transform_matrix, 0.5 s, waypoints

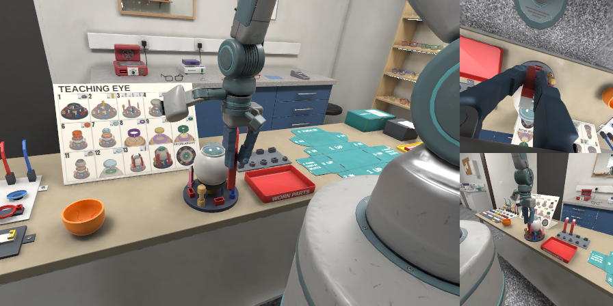R 438 75 159, 0 0 -100, 2 100 0, 19. Base. Camera -77 342 481, 79 -40 -46, -41 -91 8
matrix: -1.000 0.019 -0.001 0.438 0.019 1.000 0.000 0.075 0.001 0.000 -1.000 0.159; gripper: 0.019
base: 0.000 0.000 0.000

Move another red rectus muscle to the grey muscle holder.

matrix: -1.000 0.021 -0.005 0.479 0.021 1.000 -0.003 -0.030 0.005 -0.003 -1.000 0.179; gripper: 0.009
